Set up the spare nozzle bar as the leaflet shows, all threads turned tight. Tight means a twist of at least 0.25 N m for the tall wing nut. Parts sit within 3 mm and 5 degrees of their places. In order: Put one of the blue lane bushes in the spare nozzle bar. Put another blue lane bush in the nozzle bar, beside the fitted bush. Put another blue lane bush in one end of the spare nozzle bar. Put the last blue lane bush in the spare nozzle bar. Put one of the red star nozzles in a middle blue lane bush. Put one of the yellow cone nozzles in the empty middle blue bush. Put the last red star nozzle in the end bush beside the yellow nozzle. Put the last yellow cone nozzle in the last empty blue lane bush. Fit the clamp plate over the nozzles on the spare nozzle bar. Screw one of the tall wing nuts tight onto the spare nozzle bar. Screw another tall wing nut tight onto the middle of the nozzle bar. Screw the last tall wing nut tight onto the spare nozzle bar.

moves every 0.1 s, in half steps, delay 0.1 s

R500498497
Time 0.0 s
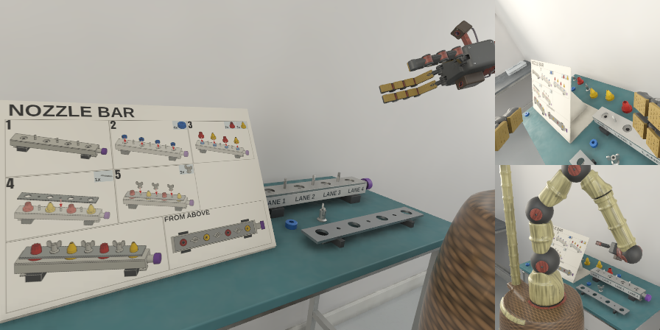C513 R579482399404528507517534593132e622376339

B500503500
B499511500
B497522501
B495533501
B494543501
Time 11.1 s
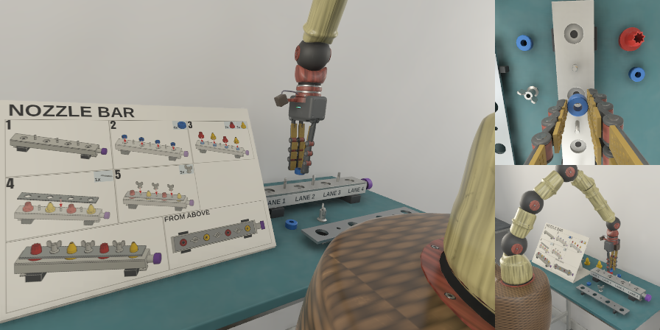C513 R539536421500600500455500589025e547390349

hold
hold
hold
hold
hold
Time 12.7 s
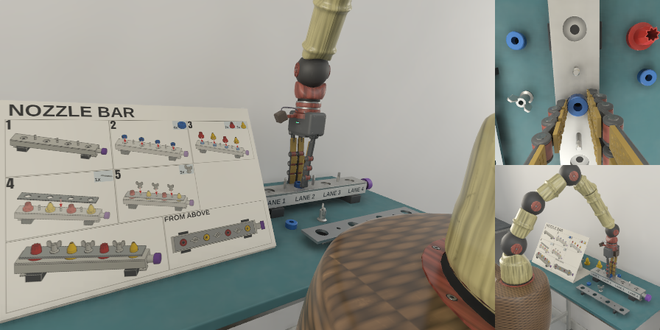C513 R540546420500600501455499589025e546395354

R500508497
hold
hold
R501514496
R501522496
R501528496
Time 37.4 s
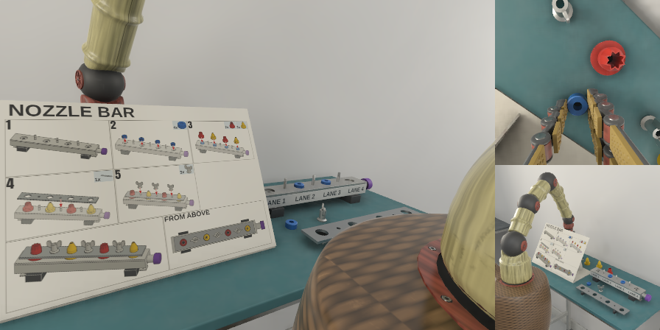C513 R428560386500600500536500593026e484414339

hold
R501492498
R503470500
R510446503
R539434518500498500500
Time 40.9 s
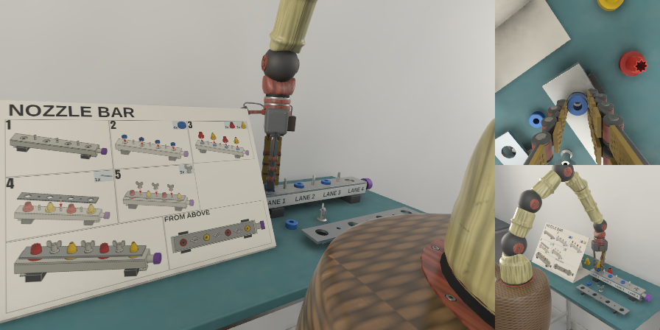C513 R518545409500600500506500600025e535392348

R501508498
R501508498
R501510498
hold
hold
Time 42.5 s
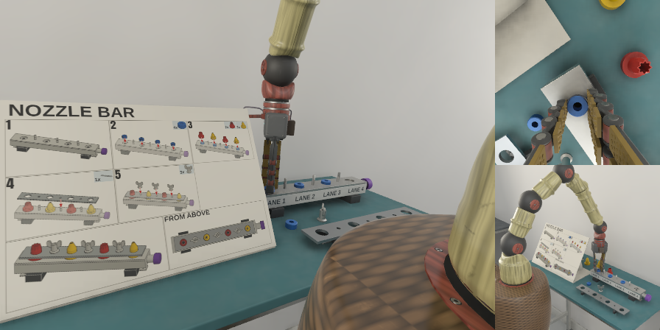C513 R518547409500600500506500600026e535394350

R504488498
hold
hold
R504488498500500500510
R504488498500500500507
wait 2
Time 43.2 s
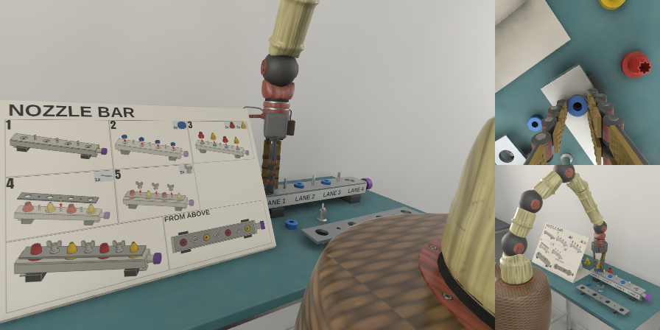C513 R518547409500600500506500600026e535393349

hold
hold
hold
hold
R500492500
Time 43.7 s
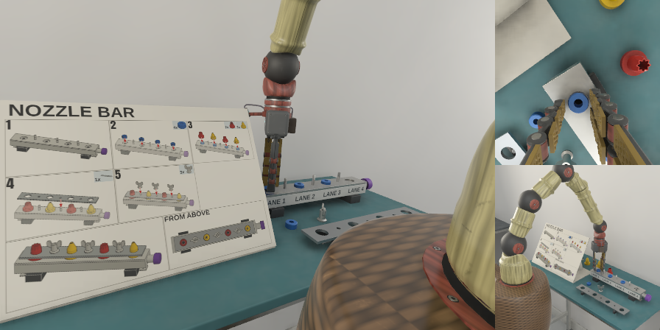C513 R519545409500600500506500600033e535392349

R500480497
R502476497
R502486497
hold
R500498500
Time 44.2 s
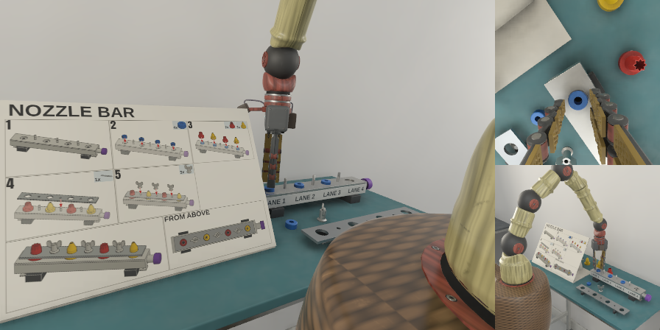C513 R519542409500600500506500600033e536391347

hold
R501496498502500501480
hold
hold
hold
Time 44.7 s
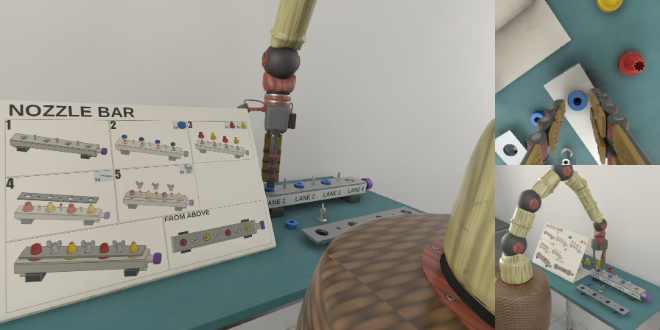C513 R518543409499600500506500600033e536391347

hold
hold
hold
hold
R502502497
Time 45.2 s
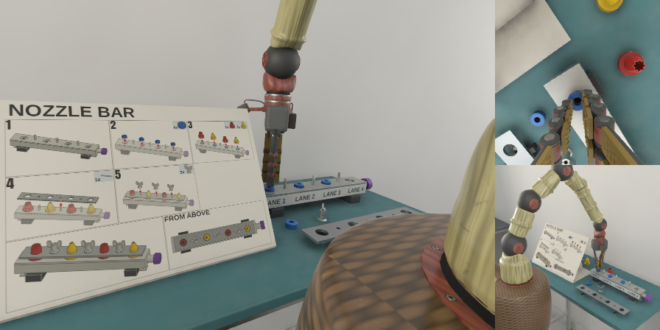C513 R518543409499600500506500600013e536391347

R501508498
R501516498
R501520498
R502524497
R502532494
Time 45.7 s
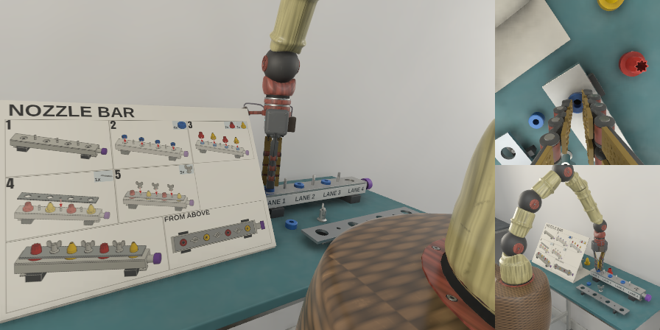C513 R519545409499600501506499600013e535392349

R501534496
R501536496498500499500
R501526496
R501510496
R501500496
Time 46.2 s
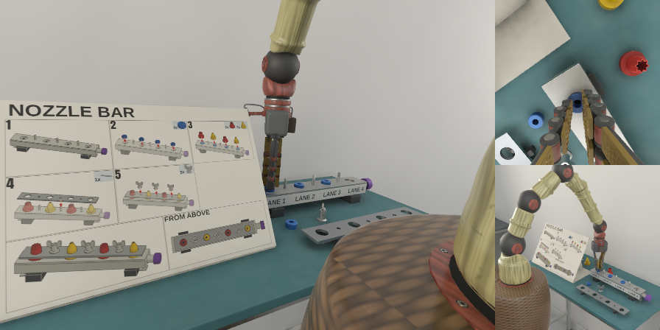C513 R519545409500600500506500600013e535393349

hold
hold
R501500496
hold
R501488496500500500529
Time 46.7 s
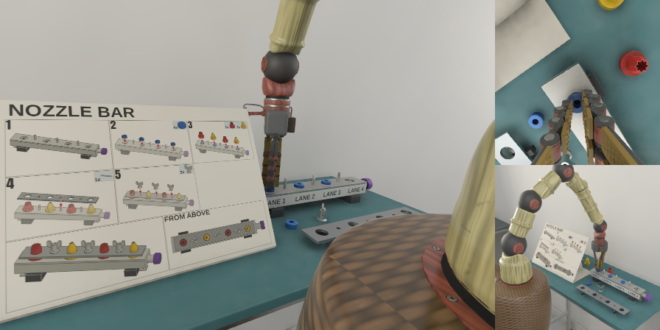C513 R519545410500600500506500600013e535392348

R501466496
R505446491502506501500
R513438480502516501500
R522452469500526500500
R527472466500532500500
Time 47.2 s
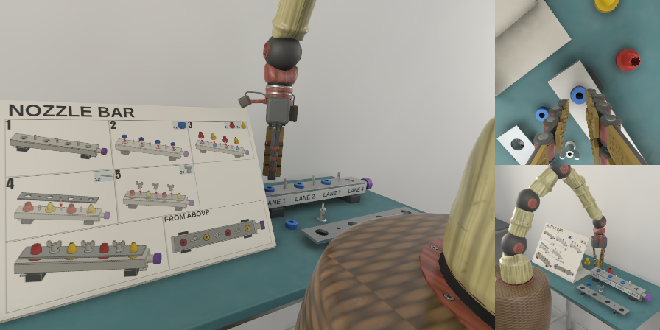C513 R520535407500600501513499599030e538385340

R529492464497534500500
R529500464497534500500
R527506460500534500500
R525512459500536500500e507492498
R522524456500534500500
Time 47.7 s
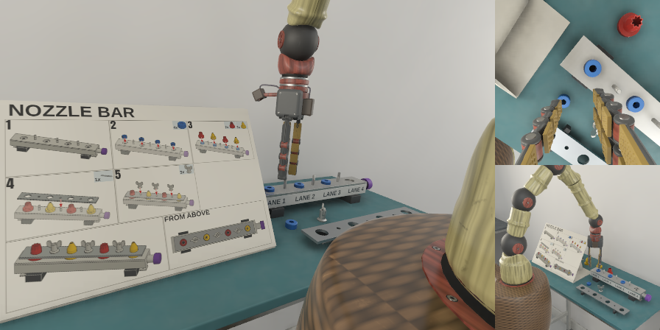C513 R527534397500600501543500590041e541381335

R518538458500532500500
R512548466500526500500
R505548481500518500500
R502534491500510500500
R501516496
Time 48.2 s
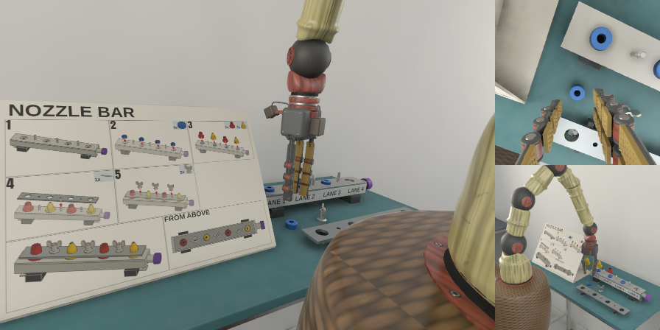C513 R530546390500600500563500578041e541385340

hold
R501496498500500500500
hold
R501504498
R504518498
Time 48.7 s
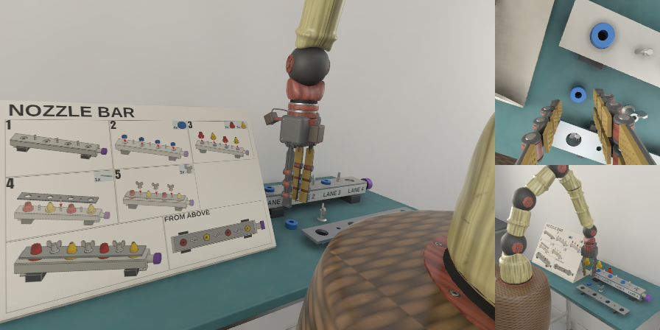C513 R530547389500600500563500577041e541386340

R505534497
R505546497
R504548498
R502540497
R501524498
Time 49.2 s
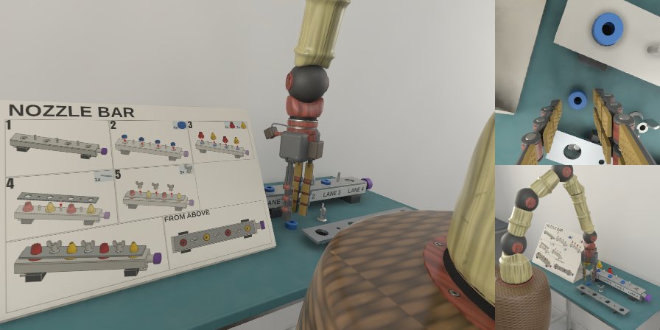C513 R531557389500600500563500577041e539393348

R502510497
hold
hold
hold
R500496500500500500475
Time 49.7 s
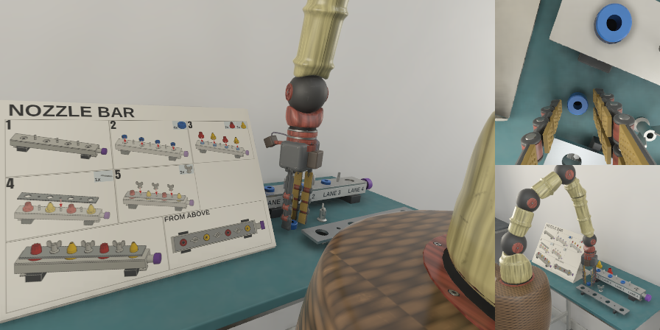C513 R531560389500600500563500577041e539394350

hold
hold
hold
hold
hold
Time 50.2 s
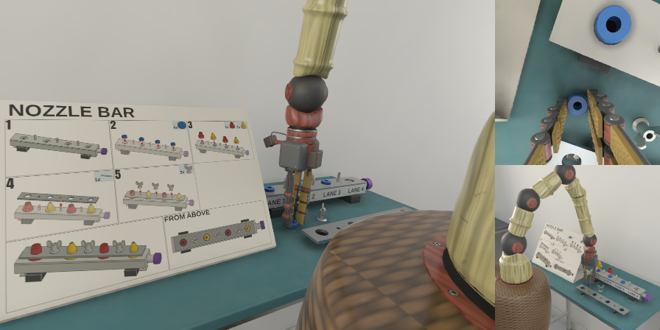C513 R531560389500600500563500577027e539394349

hold
hold
hold
hold
R501484498
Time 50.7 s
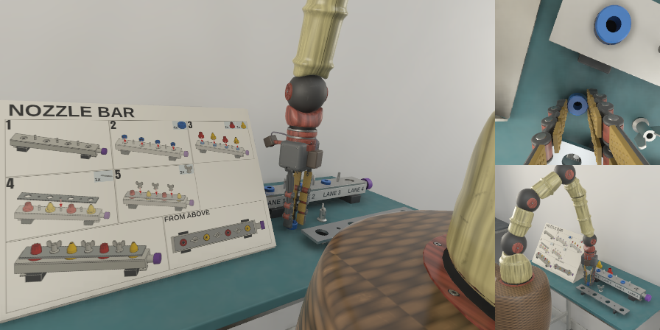C513 R531560389500600500563500577026e539394349

R503462500
R517442511500498500500
R542436531500492500500
R561442551500488500500
R574454561500486500500
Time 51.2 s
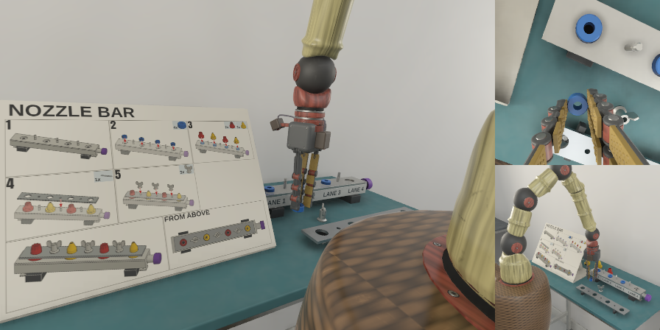C513 R536549393499600500560500580026e543388344

R579462568498486499500
R580466566500486497500
R579466565501486498500
R579468565501484498500
R579468565501484498500
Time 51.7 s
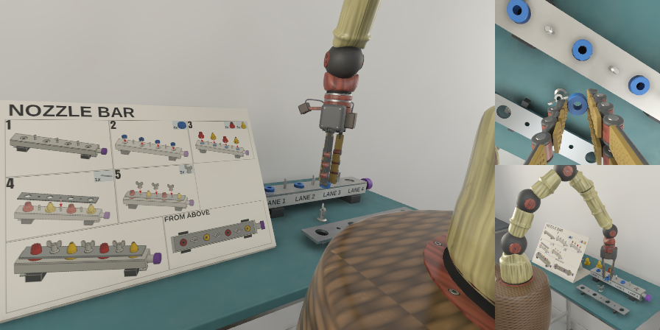C513 R556539411499600500550501587026e554388346

R577470567501484498500
R575474570501484498500
R573482576501484498500
R566496575501484498500
R557512576501484498500
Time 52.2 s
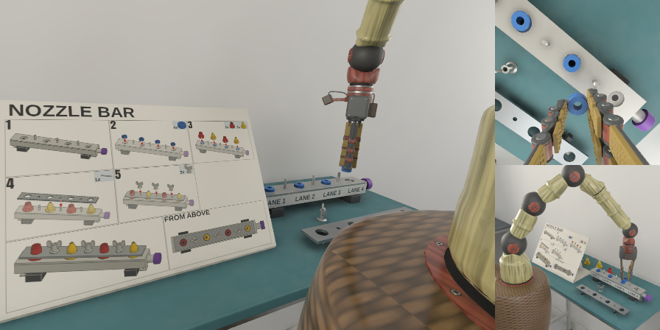C513 R576534430499600499536501593026e564393353

R543526562501486498500
R523538536502488497500
R507532513504492498500
R498514499
R498498496
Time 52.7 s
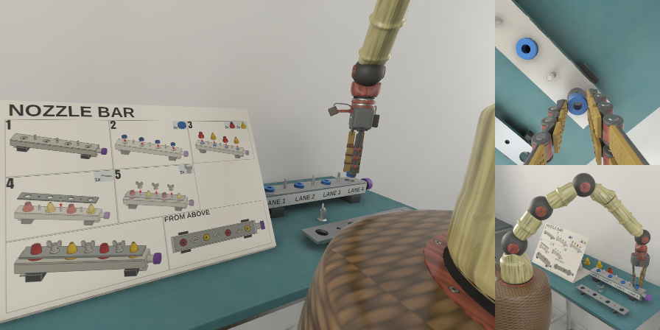C513 R584542442500600500526500596026e569403363

hold
hold
hold
hold
R495496496
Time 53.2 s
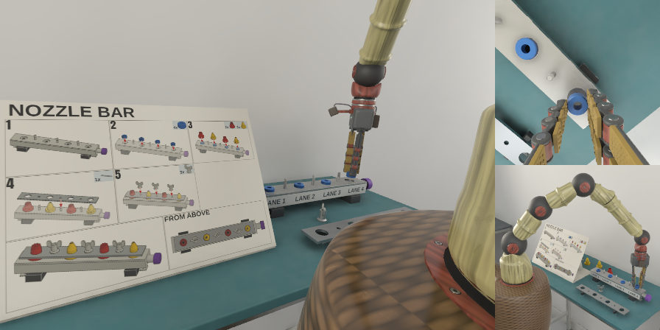C513 R584542442500600500526500596026e569404363

hold
hold
hold
R498502499
R498510499
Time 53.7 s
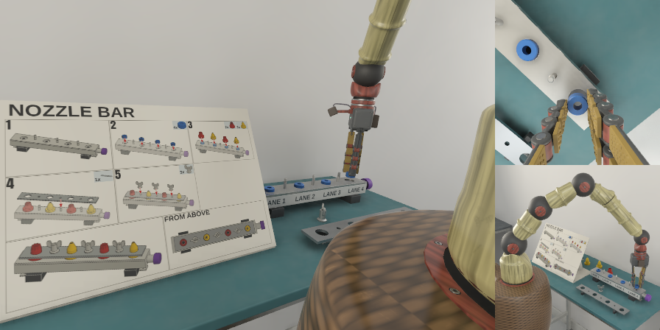C513 R584542441500600500526500596026e569403363

R497514498
R498512496
R498508496
R501508496
R500510497
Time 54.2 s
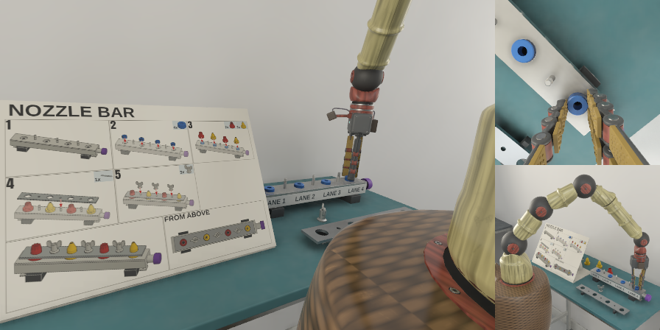C513 R584545442500600500526500596026e569405364

R500512497
R498512496
hold
hold
R499518494
R499526494
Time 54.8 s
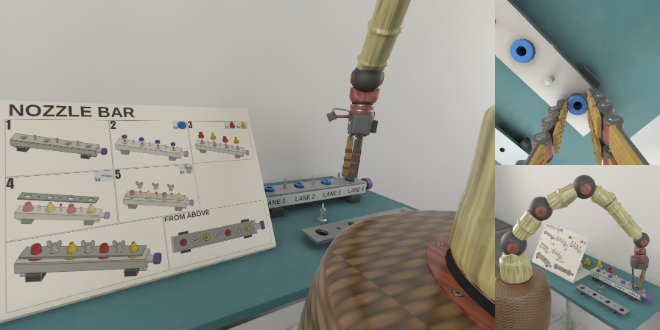C513 R584545442500600501526499596026e569406365

R498532493
R499534492
R499536492
R499532492
R498520493
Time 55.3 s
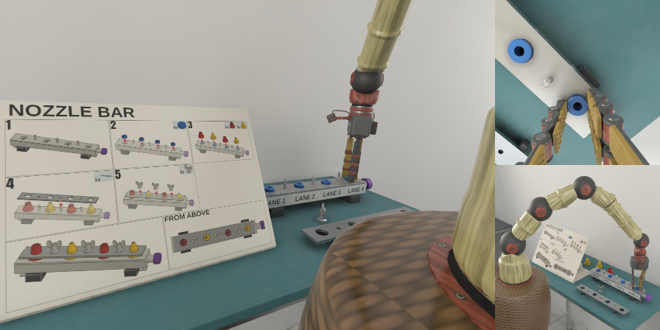C513 R584547442500600501527499596026e570407366

R498508493
R499498494
R499492494
R499490494
hold
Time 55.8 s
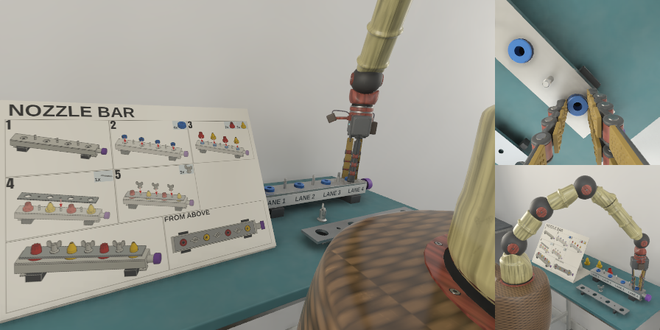C513 R584547442500600500526500596026e569406365

hold
R499490494500500500510
R499490494500500500507
hold
hold
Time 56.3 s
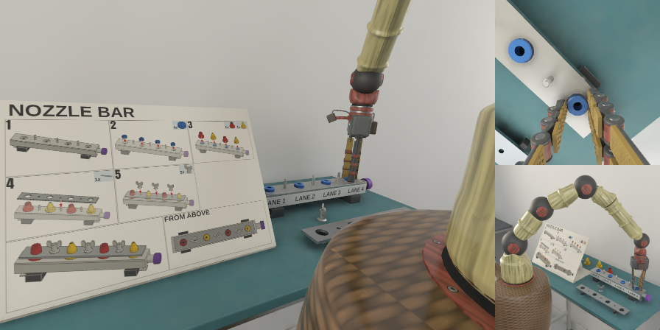C513 R584546442500600500527500596029e569406365

hold
hold
R498492499
R498480499
R498476496
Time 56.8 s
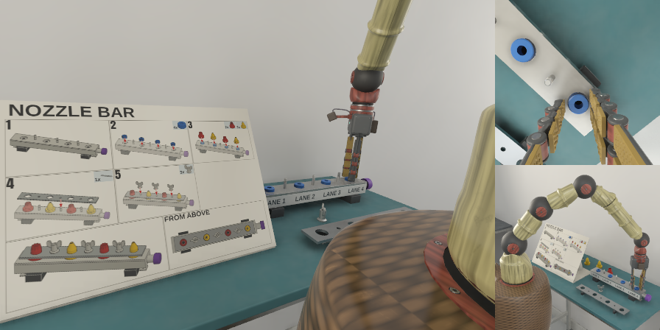C513 R584544442500600500526500596033e569405364

R498484496
hold
hold
hold
R500496497500500500480
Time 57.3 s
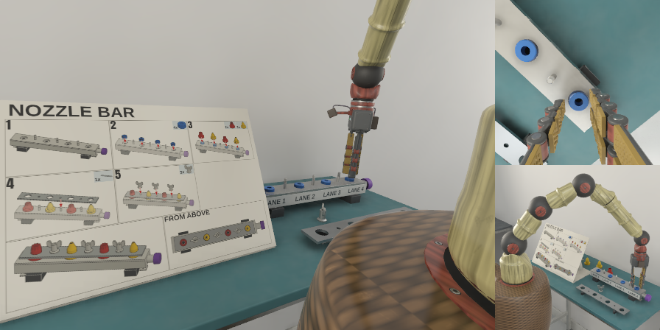C513 R584543442500600500526500596033e569404363

hold
hold
hold
hold
hold
hold
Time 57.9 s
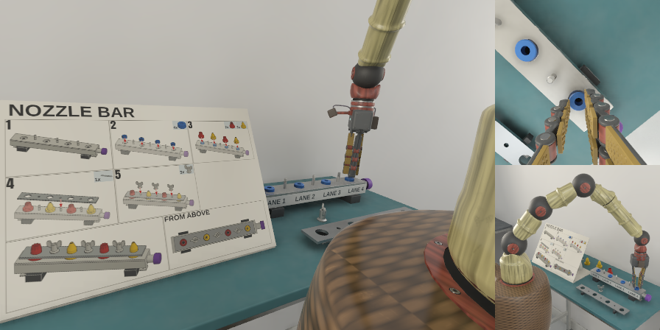C513 R584543441500600500526500596012e569404363

hold
R500500497
R500508497
R498516496
R498520496
R498522496
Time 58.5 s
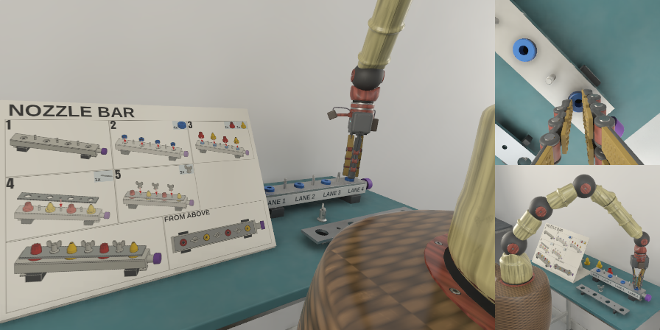C513 R584545441500600500526500596013e569406364

R498532496
R498536496
hold
R498528496
R498510496
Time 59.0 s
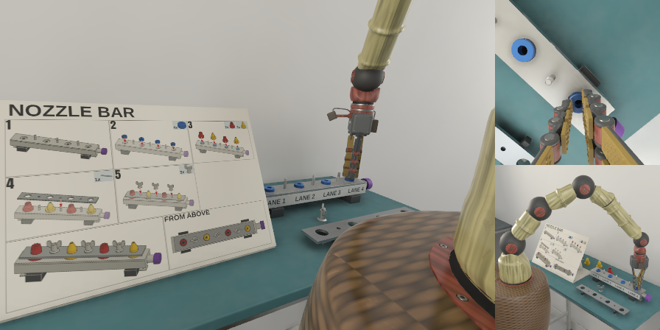C513 R584545441500600501527499596013e569407365

R498502496
hold
R498502496
hold
hold
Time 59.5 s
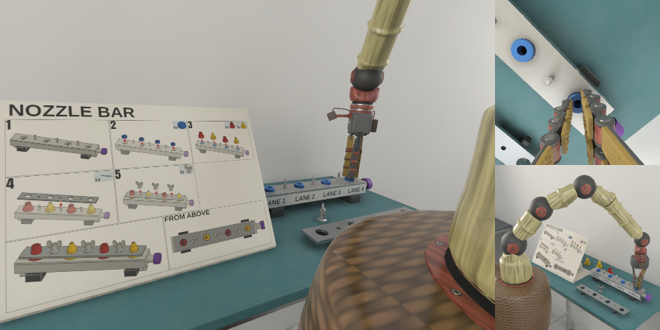C513 R584545442500600500526500596013e569406365

R497474495500500500526
R489446494502502501500
R456432491504506508500
R420442482506512518500
R394464479507516523500
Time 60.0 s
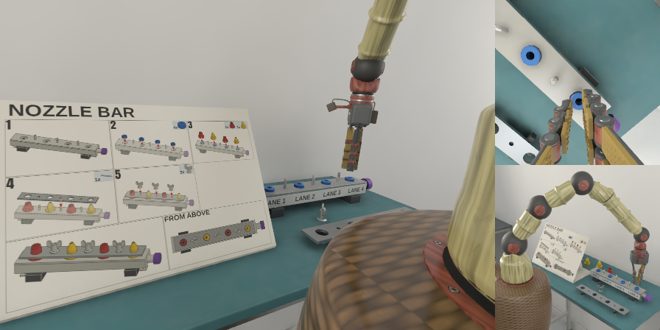C513 R580537441498600501528500596013e568400360

R384484482509516525500
R380500484509518525500
R380504484509518525500
R380506484510518526500
R382506485511518524500
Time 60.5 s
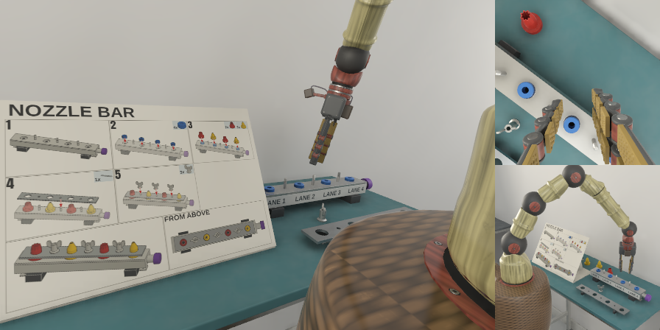C513 R548534437477597512544500590039e558393353

R381510482513518523500
R380512484514518524500
R383520484514518524500
R394528485514518521500
R427538488512514517500
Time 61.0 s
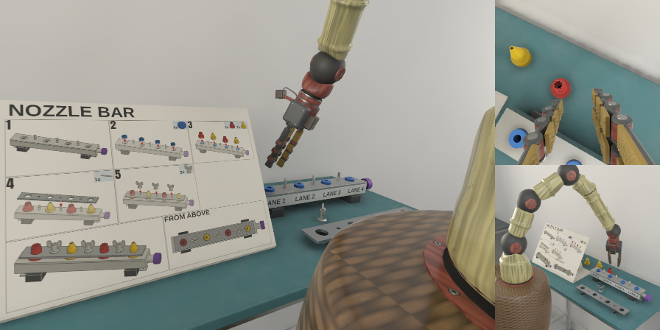C513 R520537434462589526557500582039e550394350

R461542492508510512500
R488528496505506507500
R498510499
hold
R500498497502500501500
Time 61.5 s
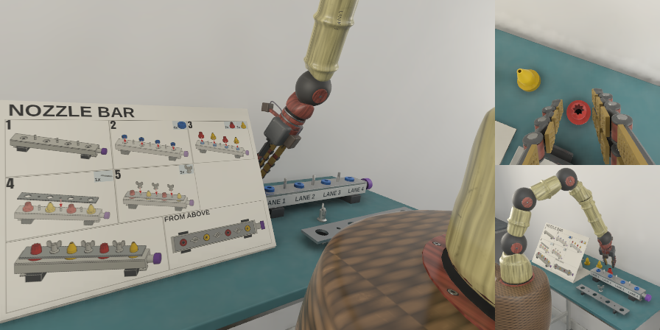C513 R510545433457584535563500577039e546401349

R500498497
hold
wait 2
R502498497
hold
R502498497
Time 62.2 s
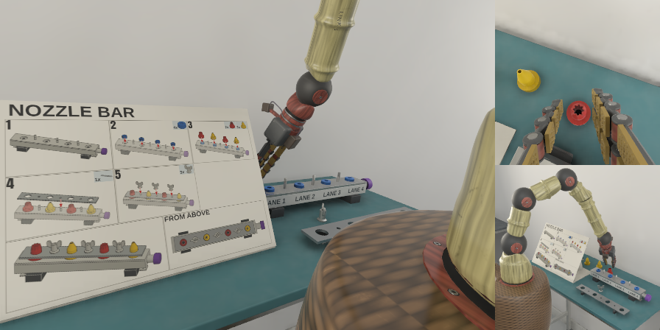C513 R509545433457583535563500577039e546401349

hold
hold
R497518500
R493540502
R493554502
R496548502
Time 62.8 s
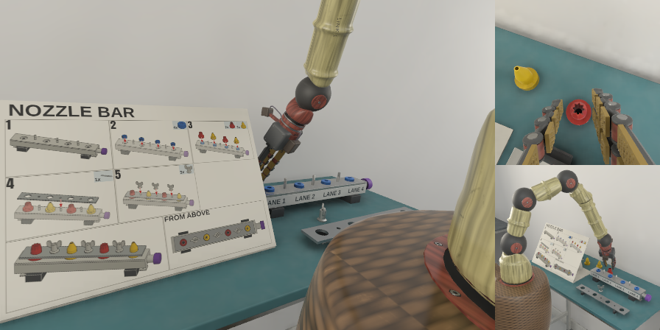C513 R509549433457583535563500577039e545405351

R500530497
hold
hold
hold
hold
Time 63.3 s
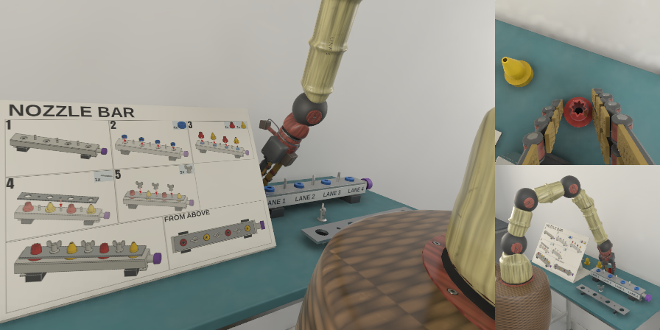C513 R509556433457583535563500577039e545410354

R500498500500500500479
hold
hold
hold
hold
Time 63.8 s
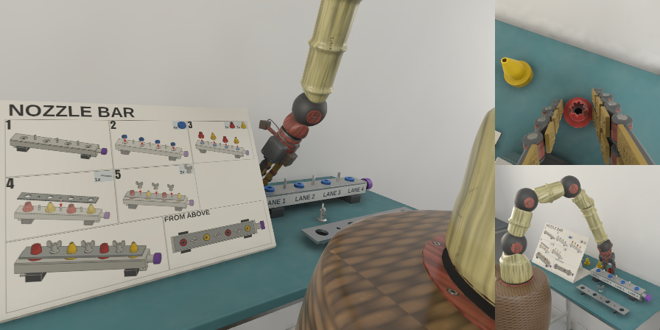C513 R508557434457583535563500577039e545410354

hold
hold
hold
hold
hold
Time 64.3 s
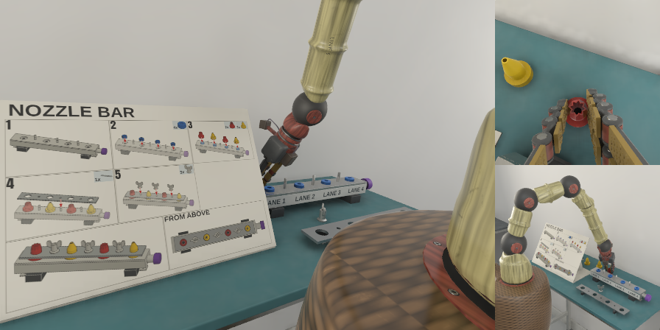C513 R508556434457583535563500577024e545410354

R502484497500500500490
R502458497
R520436498500504500500
R551430497500512500500
R581436498499516502500
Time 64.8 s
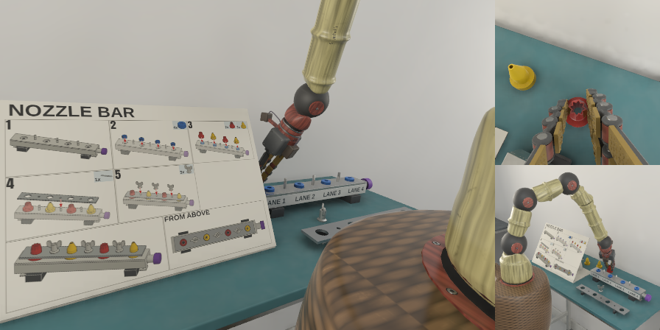C513 R510550434458583536564500577024e546404351

R597444497499520502500
R602452500500522500500
R604456498500522497500
R605458496498522499500
R606462492498522499500
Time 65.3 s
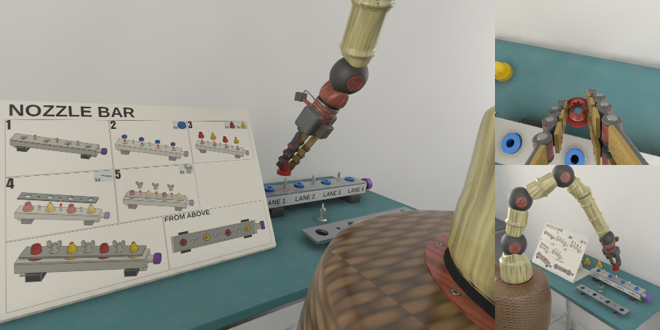C513 R534536433464583543577500564024e556393342

R607476488500522500500
R603492482501524498500
R583514482501520498500
R550532486498514499500
R521534493498510499500
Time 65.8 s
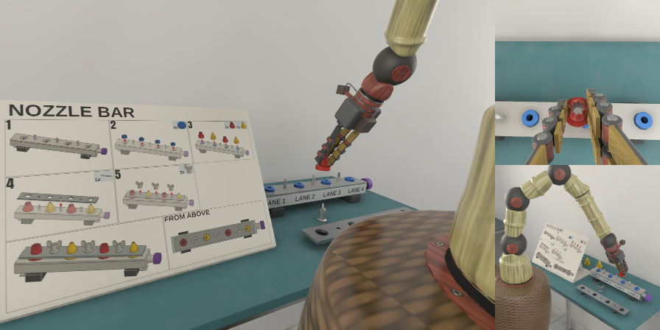C513 R561533430473583549588501548024e567391337

R505518497
hold
hold
hold
hold
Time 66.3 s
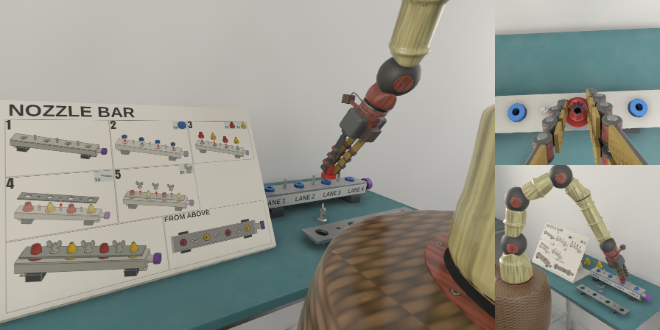C513 R563537430475583549590500545024e567393337

R498498499
R496498499
hold
hold
hold
